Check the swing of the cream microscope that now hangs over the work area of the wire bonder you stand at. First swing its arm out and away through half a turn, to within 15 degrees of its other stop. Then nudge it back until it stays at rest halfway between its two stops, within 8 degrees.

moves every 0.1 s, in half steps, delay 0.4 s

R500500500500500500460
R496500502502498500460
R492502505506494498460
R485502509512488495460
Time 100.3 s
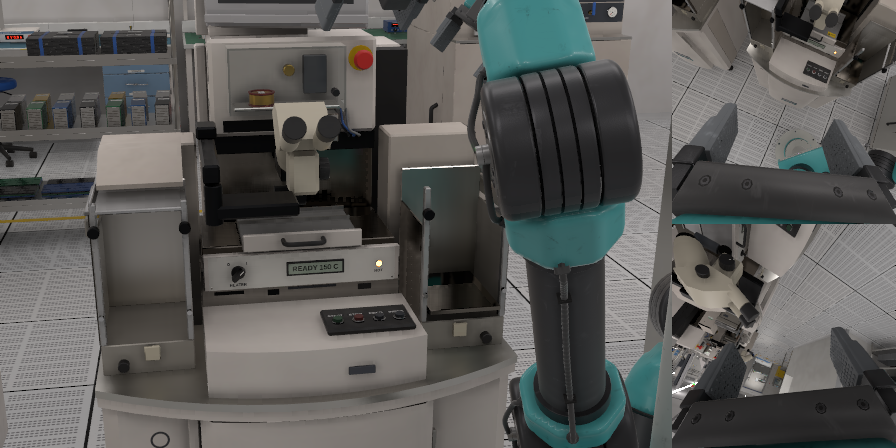C518 R550552625441581494563541434094 L508525529469572562590503542094

R477502514520482493460
R469504520524478492460
R467504522524476492460
R463504523525474490460
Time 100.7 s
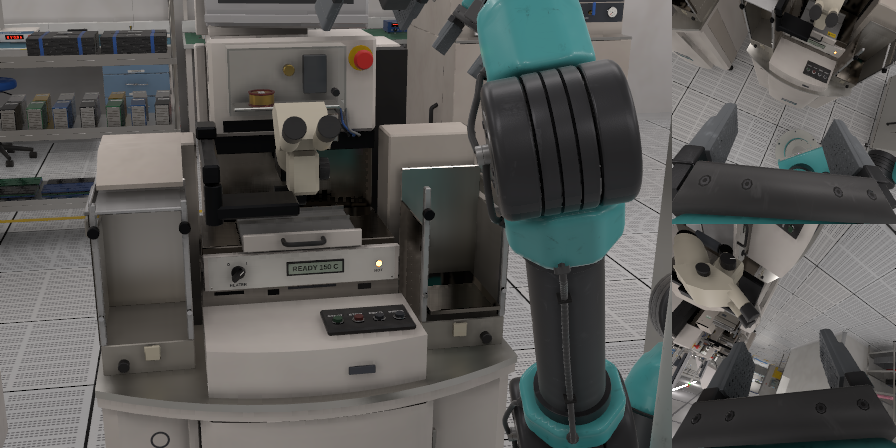C518 R549553625442582495566542438068 L508525529469572562590503542094

R463504523527474490463
R463504523526474492500
R464504525526474492500
R462506527526474492500
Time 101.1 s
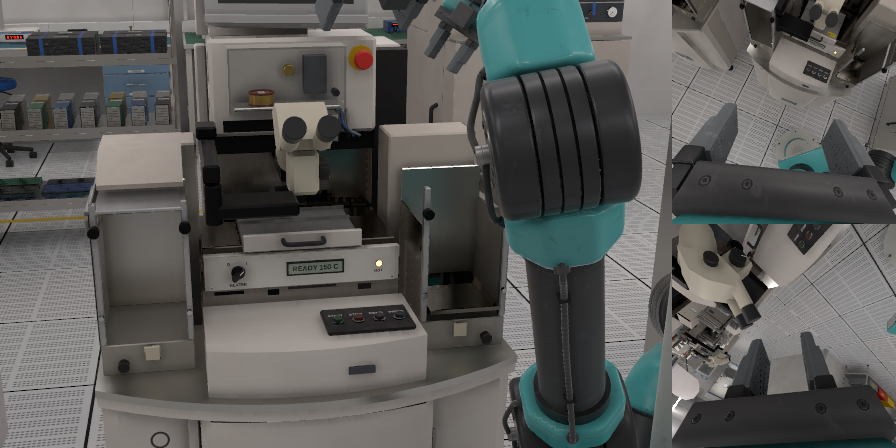C518 R542553630449586501579548461028 L508525529468572562590503543094

R458506527525472490500
R458506527523472490500
R456508527524474492500
R458508529526474492500
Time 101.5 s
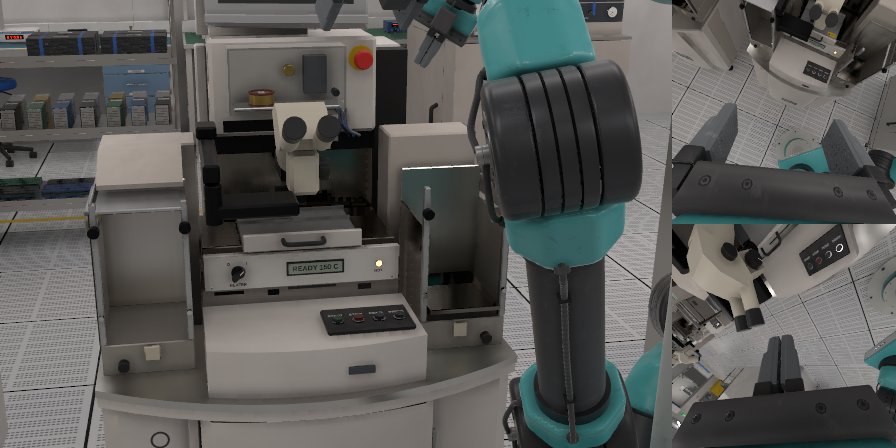C518 R533554636453588508587548487000 L508525529468572562590503543094

R454508531526472492500
R452510531524472492500
R450510531521472491500
R448512532521472491500
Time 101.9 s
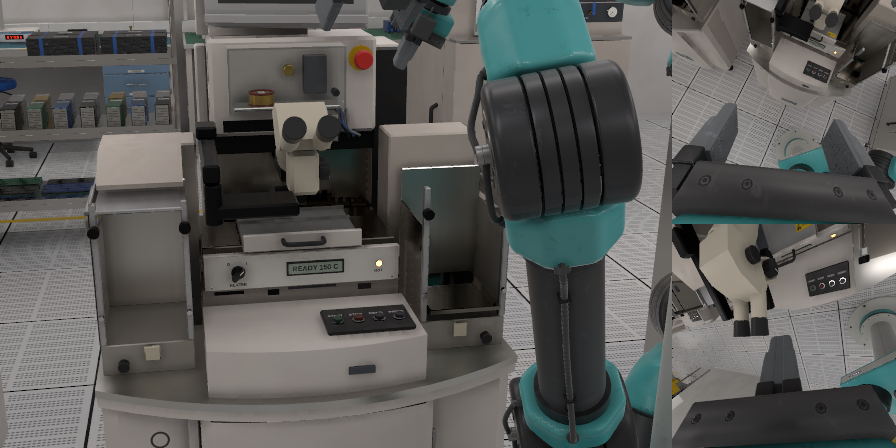C518 R525555641456589514590543510000 L508525529468572562590503542094

R448512534521472491500
R446514534521470491500
R446516536521470489500
R444516536521470489500
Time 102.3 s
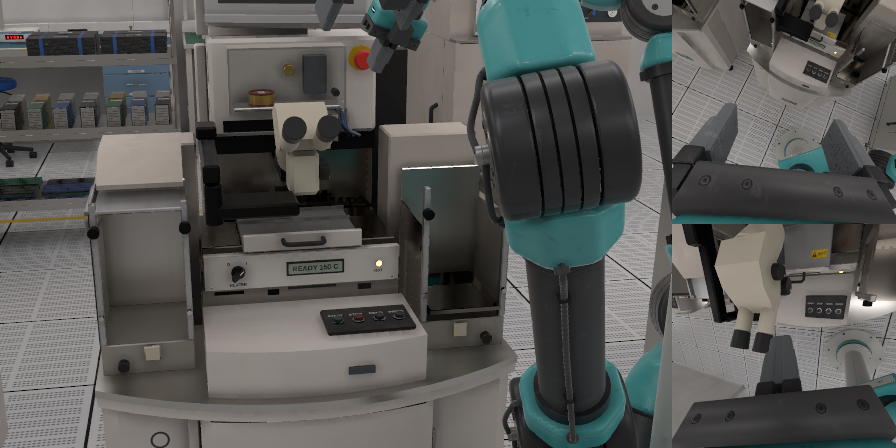C518 R514557648459589520587532536000 L508525529468572562590503543094

R442518534521472489500
R442518534521472489500
R440520534519470489500
R440520532519472489500
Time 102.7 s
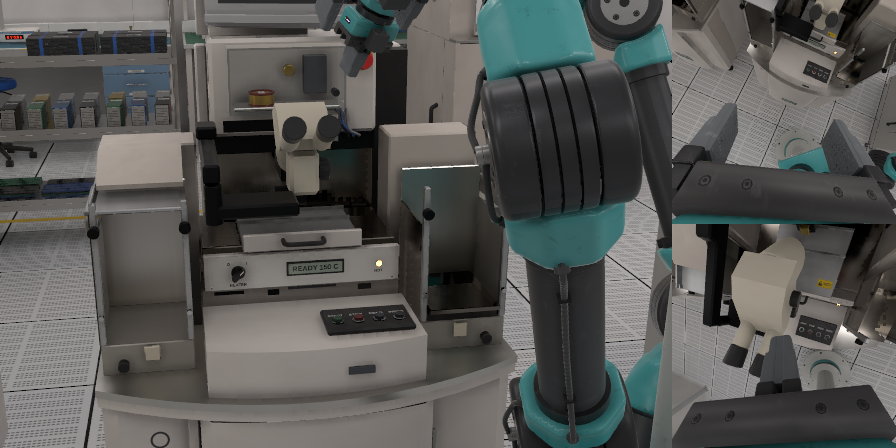C518 R501561656461588526577516562000 L508525529468572562590503543094

R440520530519474487500
R450518526515478489500
R467512518512486493500
R483506509508492497500
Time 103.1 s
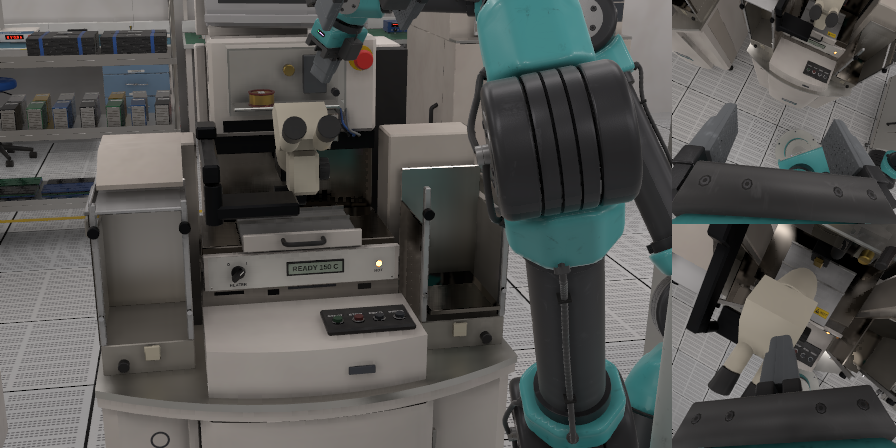C518 R488565663462588530563500578000 L508525529468572562590503543094

hold
hold
R498500500500500500500
R488504505502496498500
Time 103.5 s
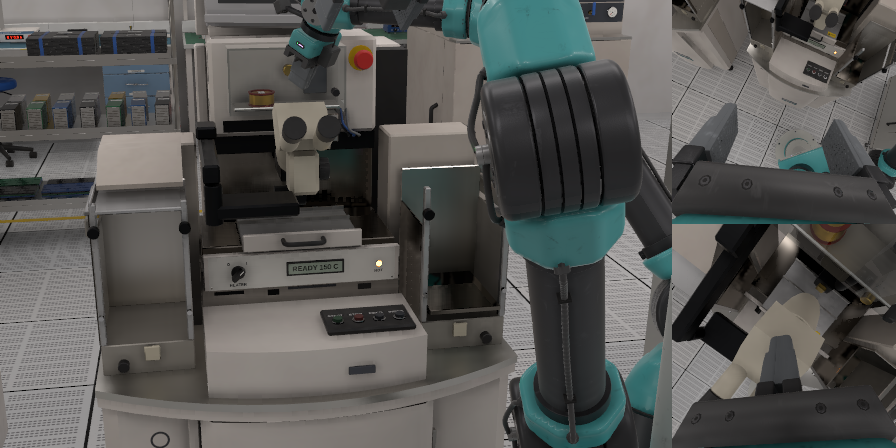C518 R480568667464587534552489584000 L508525529468572562590503542094

R473508512506492496500
R451518521511484491500
R436526526517480489500
R432536529517480489500
R444540524515482489500
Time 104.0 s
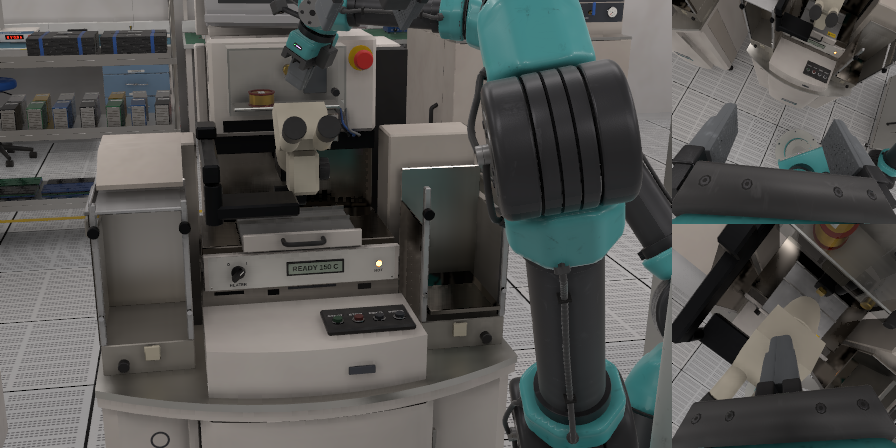C518 R478568668464587534550487586000 L508525529468572562590503542094

R471538516509486487500
R502530504503492486500
R526518492497494486500
R535510480495496486500
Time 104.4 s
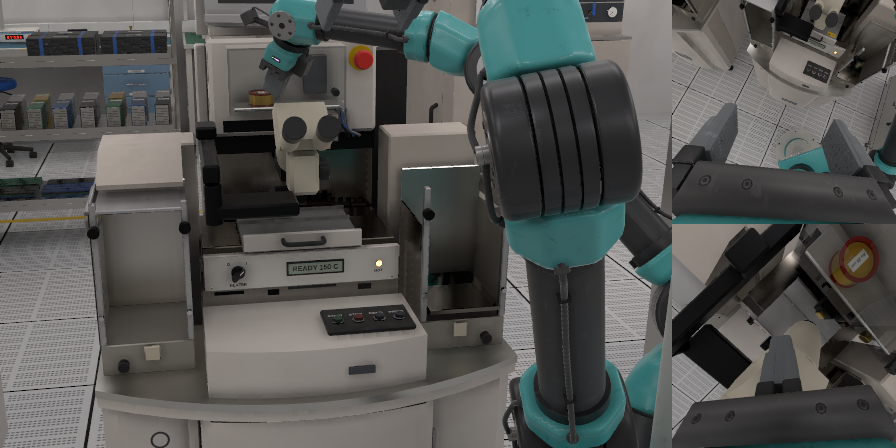C518 R465574673465585539536474589000 L508525529468572562590503543094

R548504465495496486500
R557498450493494490500
R558494438496492500500
R553494432499490510500
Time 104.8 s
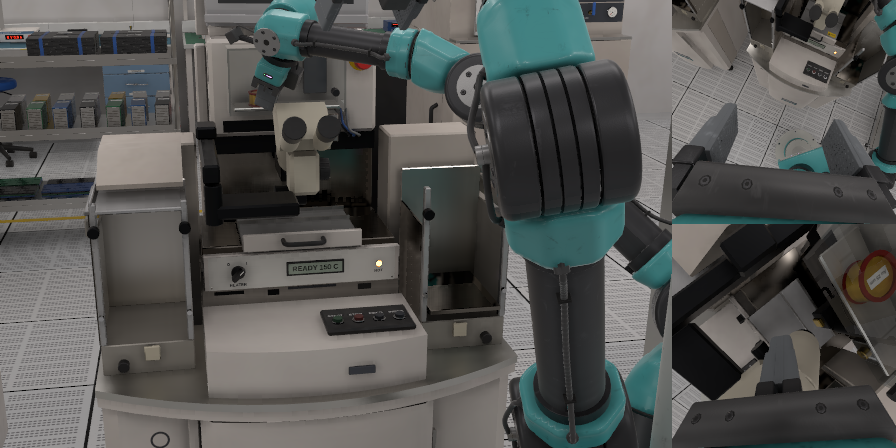C518 R465579674471588539528469591000 L508525529469572562590503542094

R551494420497492518500
R544492413496496522500
R536492405493500521500
R525494404491502517500
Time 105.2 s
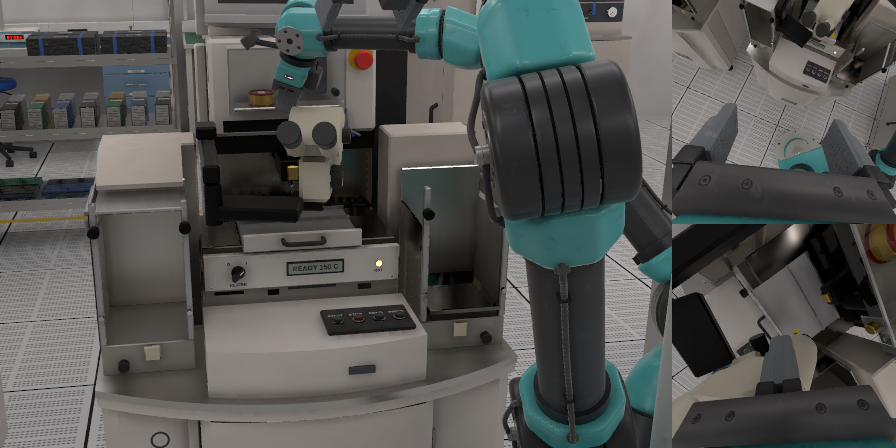C518 R476579664474590535522471593000 L508525529469572562591503542094

R517494399488508507500
R507494399488514499500
R493496398490518503500
R481498403491520511500
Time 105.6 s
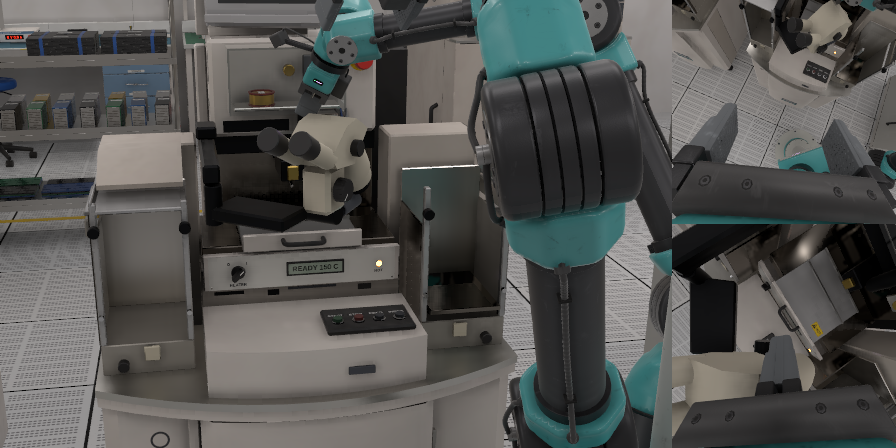C518 R486579647460586532523476594000 L508525529469572562591503542094

R467498404487522513500
R458500409483524513500
R446500414481528511500
R439500422481530509500
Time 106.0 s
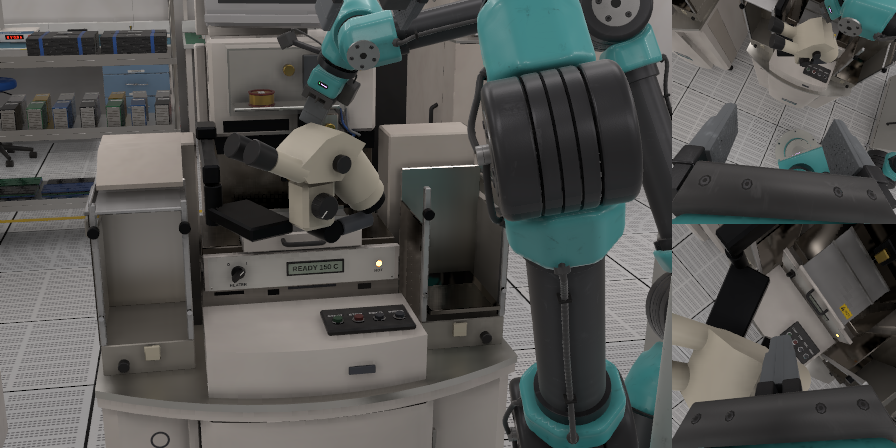C518 R488578622459586529535485593000 L508525529469572562591503542094

R431502433481530509500
R430502445479528509500
R425504455477528510500
R421504465479530509500
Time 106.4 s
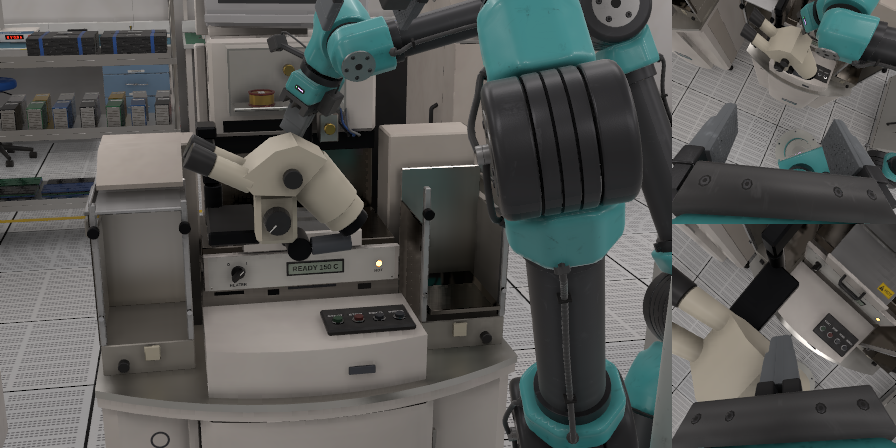C518 R480577605457586527550498586000 L508525529468572562590503543094

R416504476481530509500
R409504484483532509500
R403506495485532513500
R402506505487530515500
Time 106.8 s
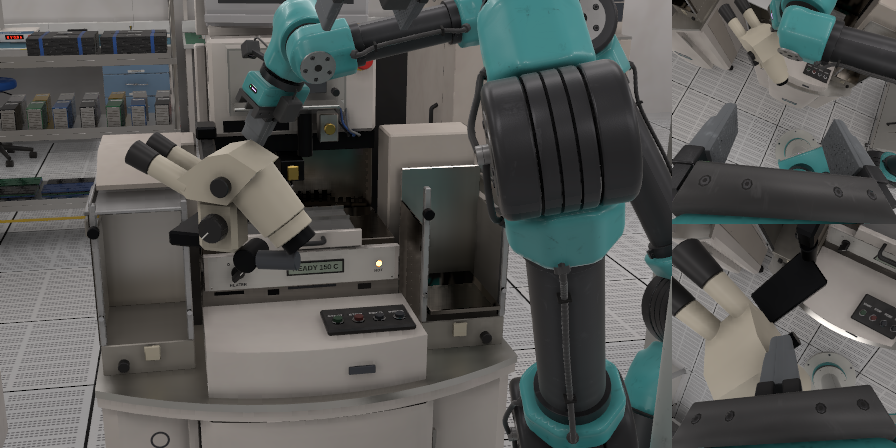C518 R463578592457587522569516570000 L508525529468572562590503543094

R409508518491526515500
R416508528495520516500
R436506528497514514500
R459504523499508510500
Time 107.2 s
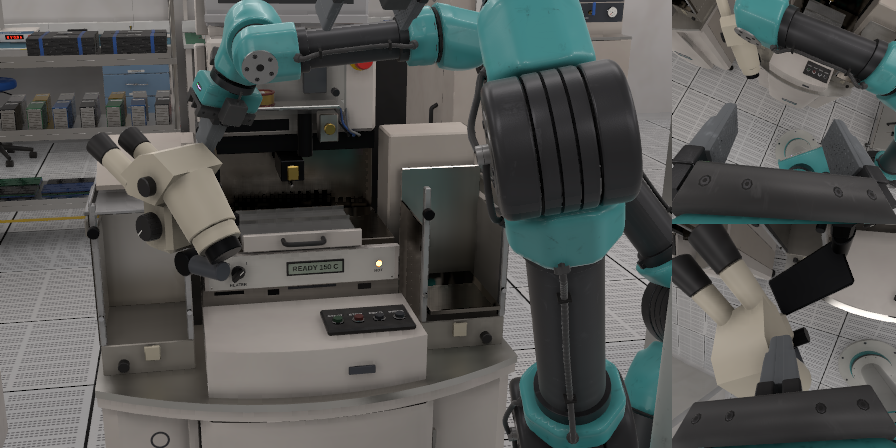C518 R446578589456587521581528552000 L508525529468572562590503543094

R481500513
hold
R498500502500500500500
hold
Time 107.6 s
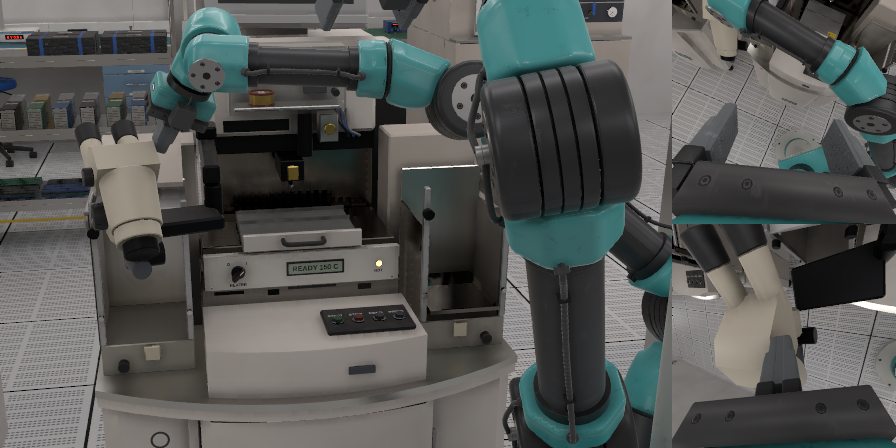C518 R428579593450583524584540536000 L508525529468572562590503543094

hold
R508498497
R518496493
R528506476500498496500
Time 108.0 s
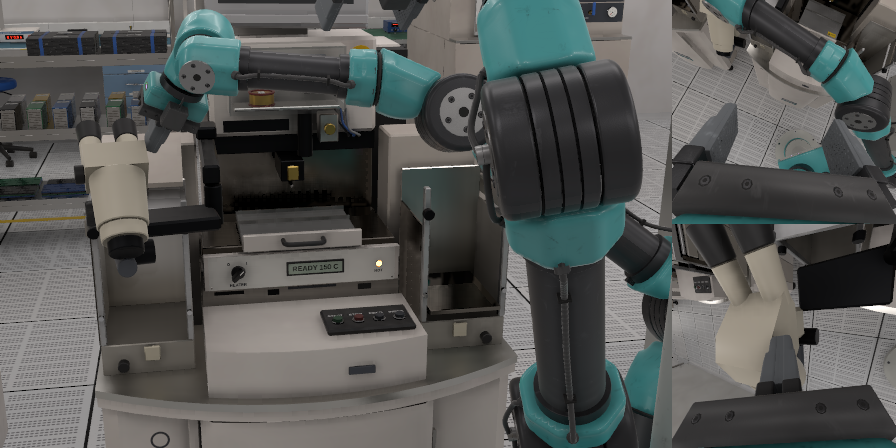C518 R426579594449583524584541536000 L508525529468572562590503542094

R531526458500496494500
R534540438503494492500
R533546424509492489500
R518544417513492489500
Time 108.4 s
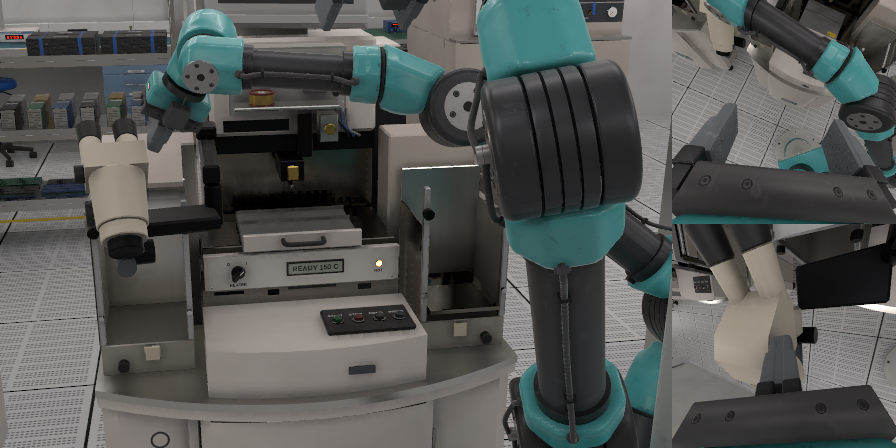C518 R428579593449583524584541536000 L508525529469572562591503542094

R500538414517492491500
R474528416522492493500
R456516421524492498500
R437514432526494502500
